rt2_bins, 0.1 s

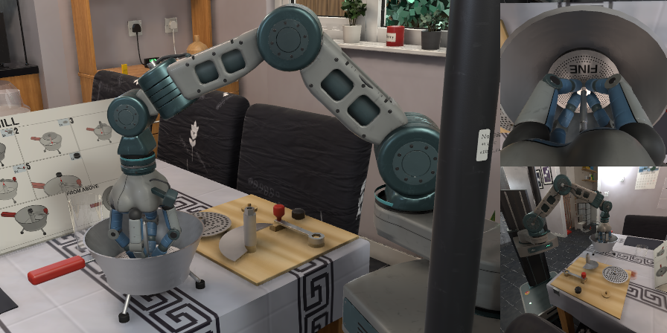R 420 446 82, 0 0 -100, 38 92 0, 17, tips 0 -17 156, 18 0 157, 0 19 157, -18 0 157. Camera -532 543 550, 91 -28 -31, -31 -95 -3

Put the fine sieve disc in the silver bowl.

0 128 128 124 128 128 128 252 128 128 128 128 128 128 128 128 128 128 128 128
